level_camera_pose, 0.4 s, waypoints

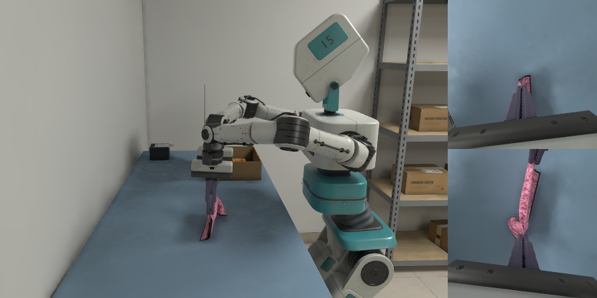R -37 505 1406, -4 100 0, -100 -4 3, 2. L -42 506 1218, -4 100 0, -100 -4 3, 2. Base. Camera 611, 0 24 97, 100 0 0
R491626601496600500400496503002 L490626555496600500400496503002 B500500500

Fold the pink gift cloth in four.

R499630602492600500400492503001 L498630555492600500400492502001
